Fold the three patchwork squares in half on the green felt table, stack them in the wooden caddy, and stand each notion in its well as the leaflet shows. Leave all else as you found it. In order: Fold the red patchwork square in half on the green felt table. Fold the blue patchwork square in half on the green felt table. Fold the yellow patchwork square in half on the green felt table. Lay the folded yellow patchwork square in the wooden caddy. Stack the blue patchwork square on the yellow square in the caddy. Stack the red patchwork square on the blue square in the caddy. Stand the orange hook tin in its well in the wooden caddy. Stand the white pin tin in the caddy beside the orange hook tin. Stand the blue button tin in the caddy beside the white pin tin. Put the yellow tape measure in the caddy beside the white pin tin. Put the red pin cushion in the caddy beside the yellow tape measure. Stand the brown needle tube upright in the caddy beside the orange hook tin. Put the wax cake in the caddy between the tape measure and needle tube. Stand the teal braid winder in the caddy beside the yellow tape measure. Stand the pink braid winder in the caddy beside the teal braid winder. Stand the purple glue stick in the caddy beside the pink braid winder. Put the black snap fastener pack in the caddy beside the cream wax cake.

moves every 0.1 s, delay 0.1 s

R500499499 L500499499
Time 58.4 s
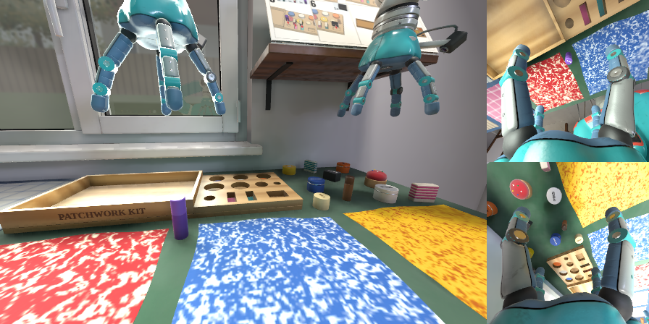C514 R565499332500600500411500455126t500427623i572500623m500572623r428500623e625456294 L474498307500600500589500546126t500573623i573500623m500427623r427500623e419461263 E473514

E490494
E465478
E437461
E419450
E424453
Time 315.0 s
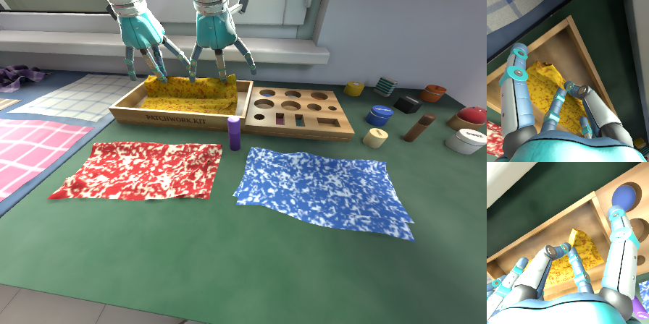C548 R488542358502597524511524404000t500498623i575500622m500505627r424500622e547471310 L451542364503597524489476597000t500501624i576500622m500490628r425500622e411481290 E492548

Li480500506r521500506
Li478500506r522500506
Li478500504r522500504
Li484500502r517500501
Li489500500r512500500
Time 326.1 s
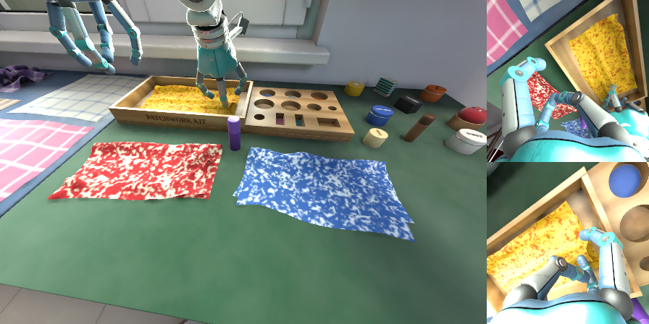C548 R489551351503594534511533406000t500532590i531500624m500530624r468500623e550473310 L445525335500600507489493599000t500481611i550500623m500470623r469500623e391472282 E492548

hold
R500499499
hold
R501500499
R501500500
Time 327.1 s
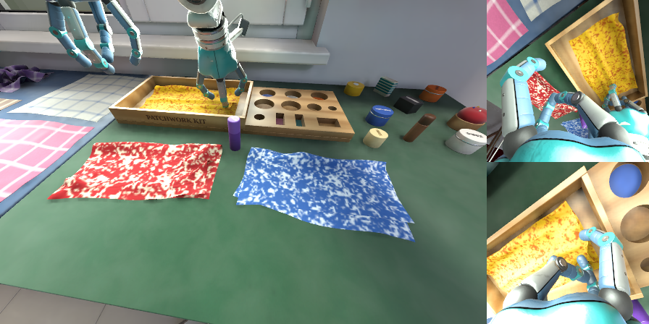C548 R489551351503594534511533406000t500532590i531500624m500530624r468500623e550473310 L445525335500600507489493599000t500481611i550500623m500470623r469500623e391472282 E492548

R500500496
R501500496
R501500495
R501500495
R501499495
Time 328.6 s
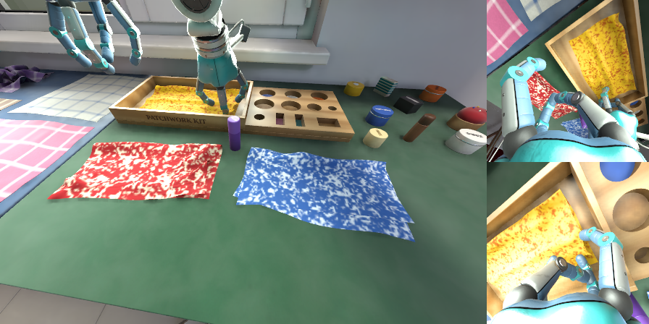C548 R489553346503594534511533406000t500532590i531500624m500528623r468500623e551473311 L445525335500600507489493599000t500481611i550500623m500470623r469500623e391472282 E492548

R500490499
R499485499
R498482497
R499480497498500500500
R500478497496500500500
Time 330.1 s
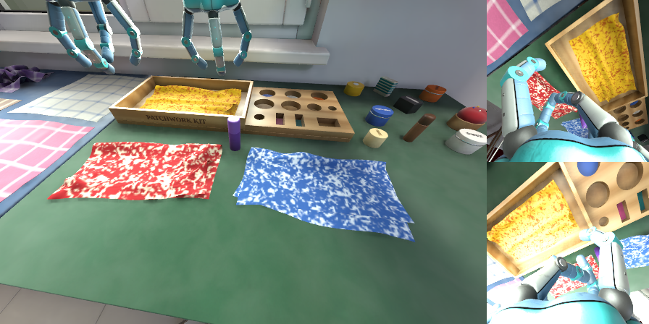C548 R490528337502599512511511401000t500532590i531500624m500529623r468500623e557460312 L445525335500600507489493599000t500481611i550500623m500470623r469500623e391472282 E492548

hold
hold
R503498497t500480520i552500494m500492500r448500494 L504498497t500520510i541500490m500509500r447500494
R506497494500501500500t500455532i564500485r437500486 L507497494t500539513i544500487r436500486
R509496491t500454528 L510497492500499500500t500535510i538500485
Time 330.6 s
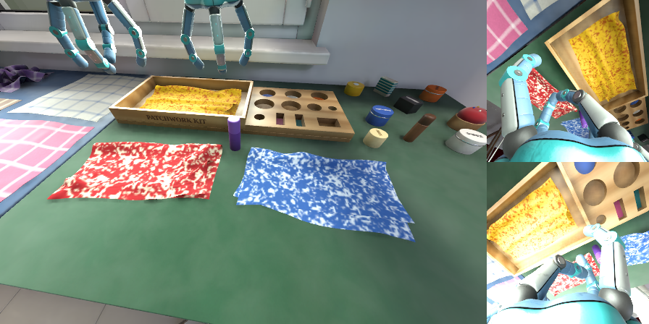C548 R491528337502599511511511401000t500523600i554500627m500527623r445500626e558460312 L446525335501600507489493599004t500491616i569500623m500473624r445500627e392472282 E492548

R511496490t500467515 L512496491t500523504i515500490
R513496489499501501500t500483505r490500492 L514496490500499500500i507500495
R514495488r495500496 L516496488t500503500i504500497r498500498
R515495486r495500496 L518497487t500501500r498500498
R516495485500501500500 L519497487500499500500r497500497
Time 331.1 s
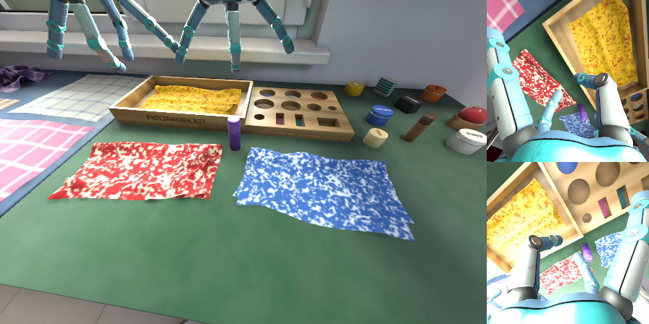C548 R498526331501599510510510401028t500480623i595500609m500521623r408500612e566458313 L453524330501600507487493599029t500521623i596500609m500479623r408500612e393472283 E492548

R518495485499501500500r495500495 L520497486r494500495
R520496485499501500500i501500500r495500495 L521497486500499500500r495500495
R522497484 L523497487r495500496
R523497483499501500500r497500498 L524497487499499500500r499500498
R524498483r501500501 L525498487r500500499
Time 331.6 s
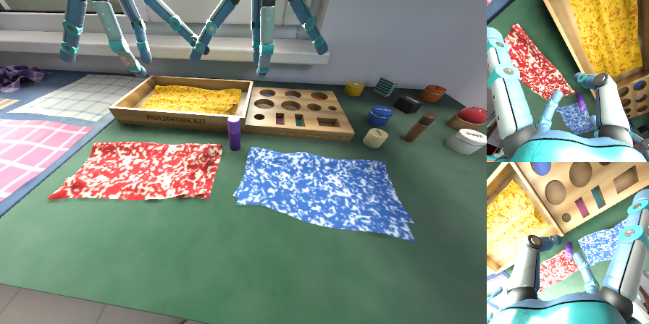C548 R509524323501600509509509401029t500479623i597500608m500521623r402500606e577456313 L464523323501600507485493599029t500521623i597500608m500479623r402500607e398472286 E492548

R524498484499501500500r502500503 L526498487500499500500r501500501
R525499484 L527498487
R526500484499501500500 L528499488500499500500r501500501
R527501485 L529500489
R527501485499501500500 L529501489500499500500
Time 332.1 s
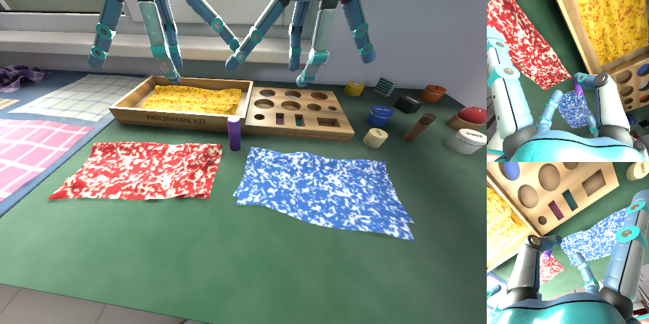C548 R522525314501600508507508401029t500479623i596500609m500521623r404500609e591454310 L479523316500600506483494598029t500521623i597500608m500479623r404500608e409473290 E492548

R527502485e525497491 L528501489500498500500
R527503486500501500500e525498490 L528501490
R526503487500501500500e524500489 L527502492500499499500
R525504488499501500500e525499488 L526503492500499499500
R524503490499501500500 L524502493
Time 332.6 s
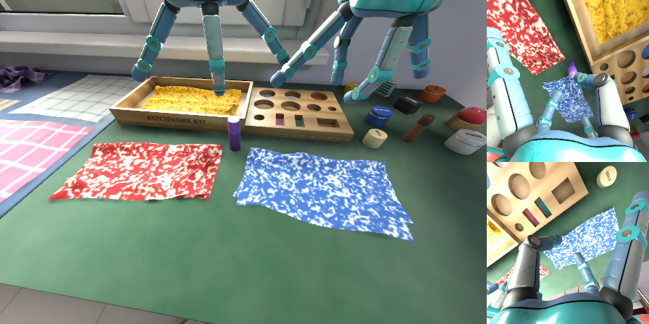C548 R537527307501600507505507400029t500479623i596500609m500521623r405500610e605454305 L494525311500600506481495598029t500521623i597500608m500479623r404500608e422474293 E492548

R522503491 L522503494500499500500
R521506491499501500500 L521506495
R519508493 L519509496500499500500
R518509495 L517510496500499500500
R516509495500501500500 L515511496500499500500
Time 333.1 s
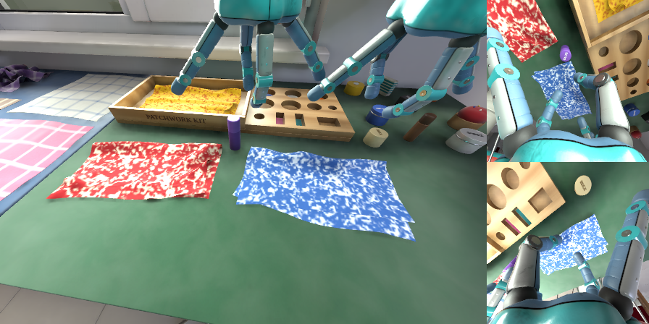C548 R547526303501600506504506400029t500479623i596500609m500521623r405500610e615450299 L505524309500600505479495598029t500521623i597500608m500479623r404500608e432472294 E492548

R514509495 L513511497500499499500
R512509496 L511510498500499499500
R510508498499500500500 L509508499500499500500
R508505498 L507507498
R504502498 L504503498
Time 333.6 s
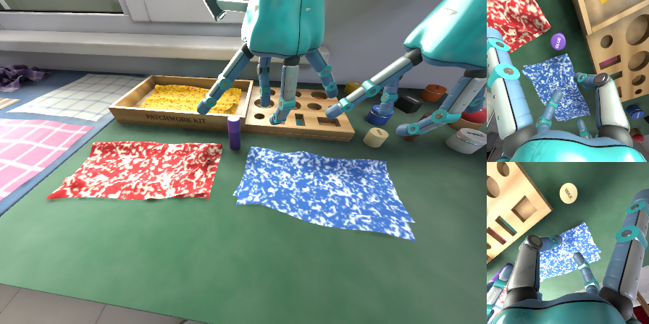C548 R554531302501600505503505400029t500479623i596500609m500521623r405500610e621453294 L511530308500600505477495597029t500521623i597500608m500479623r404500608e439475293 E492548

R501500499 L501500499
hold
hold
R499499496500501500500 L500499495
R498500491 L500500490
R496502488499500500500 L500502486499500500500
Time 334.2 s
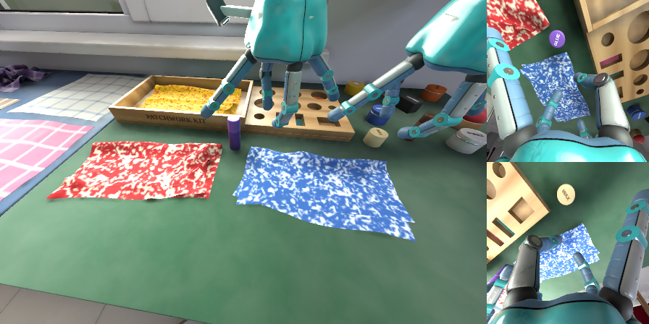C548 R555532301501600505502505400029t500479623i596500609m500521623r405500610e622453294 L512531307501600505477495597029t500521623i597500608m500479623r404500608e440476293 E492548

R496504486 L500504485
R496506485499500499500 L499505483
R496507485499500499500 L499507482499499500500
R496510486 L500509483
R496512487499500500500e492510506 L500511485499500500500
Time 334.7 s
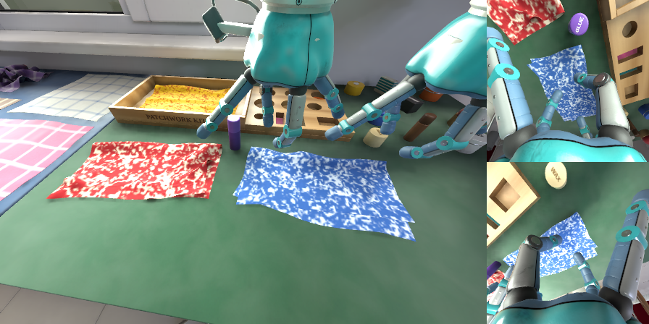C548 R553535294501600503502503400029t500479623i596500609m500521623r405500610e620457296 L512534299500600504477497597029t500521623i597500608m500479623r404500608e439478293 E492548

R496515489498500499500e490511508 L500514486
R496517491 L500517487499500500500
R497518493499500500500 L500518490
R499517495499500500500 L500517493499500500500
R500515497499500499500 L500516496
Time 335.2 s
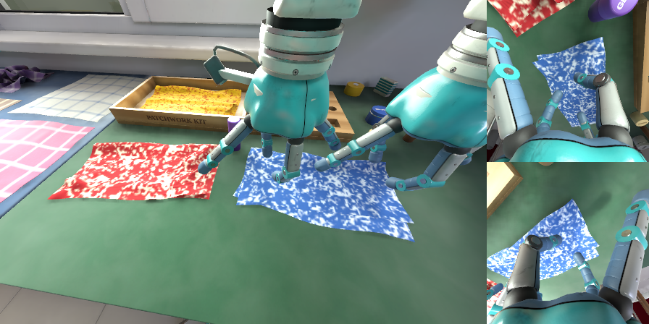C548 R551548288502600500502500400029t500479623i596500609m500521623r405500610e617468299 L513547292500600502477498597029t500521623i597500608m500479623r404500608e440488291 E492548

R500513498 L500514498499500500500
R500510498499500500500 L500511498
R500508499499500500500 L500508499
L500504499500500500500
R500500499
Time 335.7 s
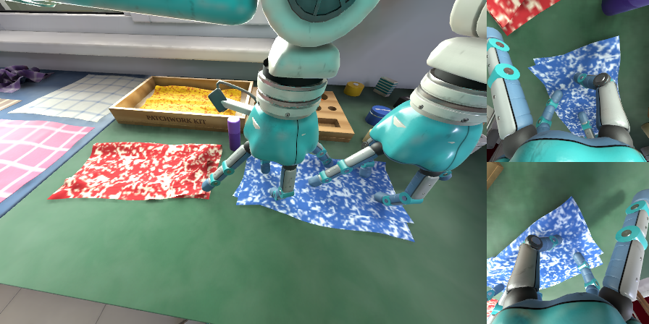C548 R551555287503600498502498400029t500479623i596500609m500521623r405500610e615473300 L512555291500600501477500597029t500521623i597500608m500479623r404500608e440492290 E492548

hold
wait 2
R500500499 L500500500
R500501499
R500501499 L500501499
R500502499
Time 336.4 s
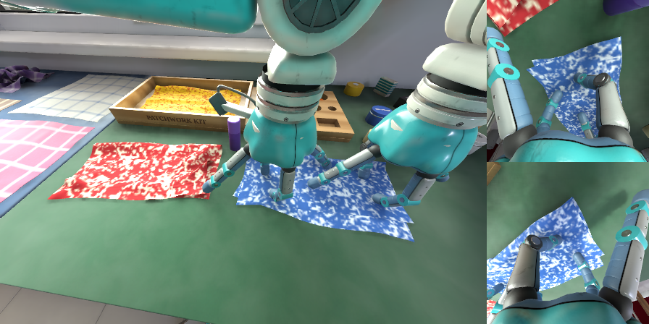C548 R551556287503600498502498400029t500479623i596500609m500521623r405500610e615474300 L512556291500600500477500597029t500521623i597500608m500479623r404500608e440492290 E492548

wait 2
R500501499t500499500
R499501497 L500500499
R499500495 L500500498t500501500
R498500493 L499500496m500499500
R498500492m500501501 L499500495
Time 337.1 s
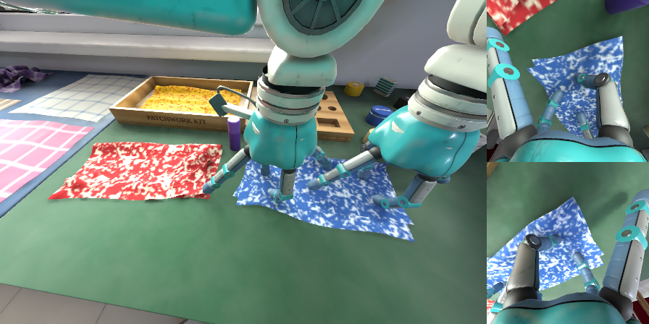C548 R551556286503600499502499400029t500478623i596500609m500521623r405500610e615474300 L512556290500600500477500597028t500521623i597500608m500480623r404500608e440493290 E492548

R498500491t500501500 L499500495
R498500491 L499500495m500498501
R497500491m500502501 L499501495t500499500
R497500490 L499500495m500498501
R497500490 L498500495
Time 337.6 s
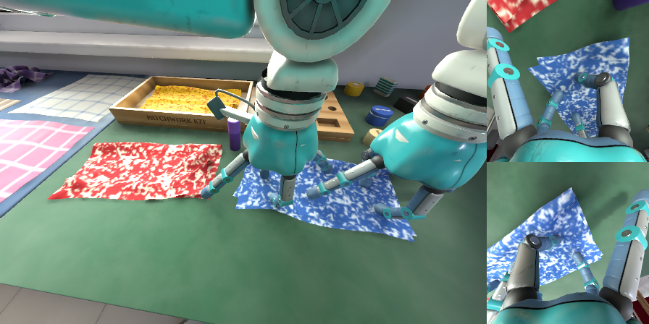C548 R550556282503600499502499400028t500478623i596500609m500520623r405500610e613476301 L512556288500600501477499597029t500522623i597500608m500480623r404500608e440493289 E492548

R498500490t500501500m500503501 L499501495m500497501
R498500491 L499501495
R497501491 L499500494t500499500
R488505481496501504500t500501501m500504502 L499500495
R481509466491501507500 L499500496m500497501
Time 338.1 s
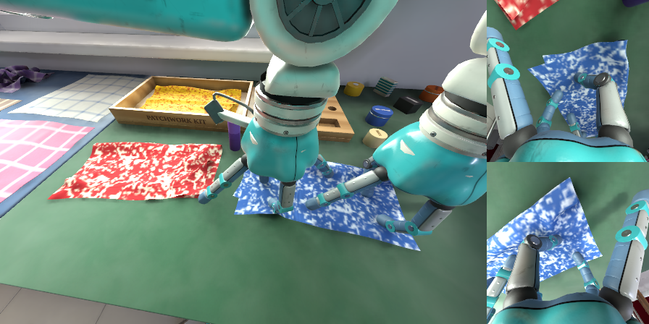C548 R548556277502600498501498400027t500479623i596500609m500520623r405500610e611479301 L512556286500600501477500597028t500521623i597500608m500479623r404500608e439493289 E492548

R489512464489500507500e492510503 L499501496
R510499503501499497500m500503501e488468512 Lm500497501
R513493524507499493500m500500499e481453515
R504493520506499496500m500498499e476459513 Lm500496502
Rm500498499e476466511
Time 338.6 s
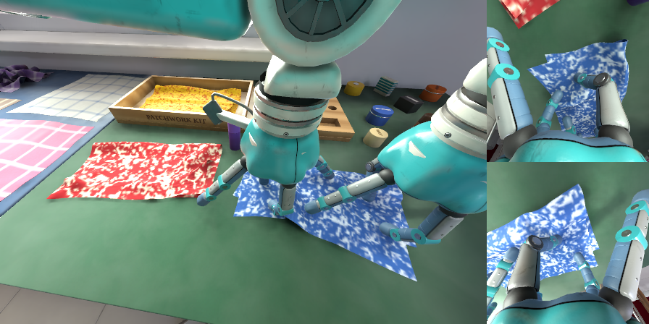C548 R546550277501600500502500400030t500479624i596500609m500523624r405500610e604467306 L511552286500600501477499597028t500521623i597500608m500479623r404500608e438489290 E492548

Rt500499499e475468509
Re472470507
Re471470506
Re469472504
Re466472502 Lm500495502
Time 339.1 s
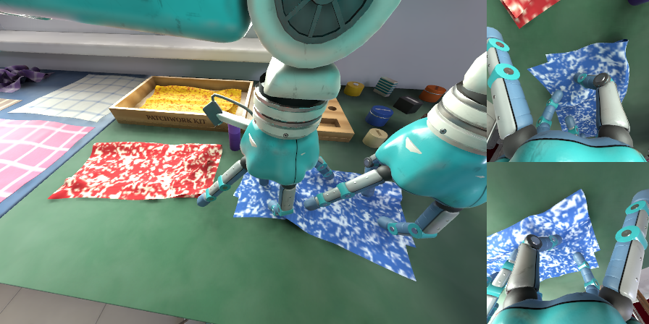C548 R547554276502600499502499400030t500479623i596500609m500522623r405500610e591454310 L511556285500600500477500597028t500521623i597500608m500479623r404500608e439493289 E492548

Re463473500
Re461475498
Re458478495 Lt500501500
Re458479493
Re459482491
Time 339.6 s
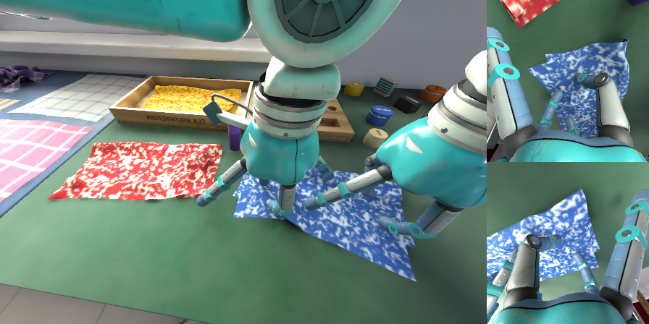C548 R547554276503600498502498400030t500479623i596500609m500522623r405500610e570440309 L511556285500600500477500597028t500521623i597500608m500479623r404500608e439493289 E492548

Re460486489
Re473492492 Lm500494502
hold
hold
hold
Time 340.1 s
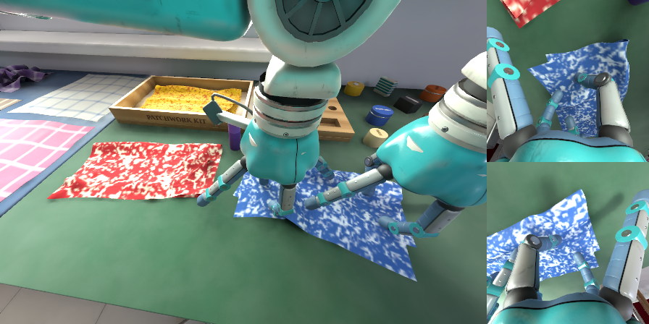C548 R547550276504600498502498400030t500478623i596500609m500522623r405500610e553430306 L511552286500600500476500597029t500521623i597500608m500479623r404500608e438490290 E492548

R500496499498500500500e507496501 L500497499
R501492500495500500500e510491498 L500493499
R501490501494500500500e512488497 L500489500
R501489501494500500500e514488497 L500487501501501500500m500502499
R502489502493500499500e517489497 L500486502m500504498
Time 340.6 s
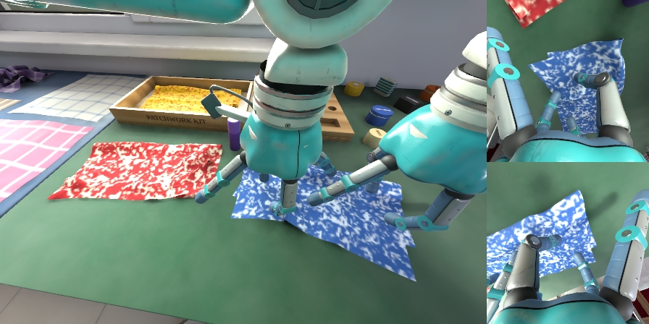C548 R548551276504600491502491400030t500478623i596500609m500522623r405500610e558430305 L511553285500600500477500597034t500522623i597500608m500474625r404500608e439492290 E492548

R503489503493500500500e518490497 L501485503
R503488506492500500500e521491497 L501485506m500503499
R504488508492500500500e525493497 L502485510501501500500
R505490510495500501500e530498498 L503486514
R506492511e535502500 L503488516
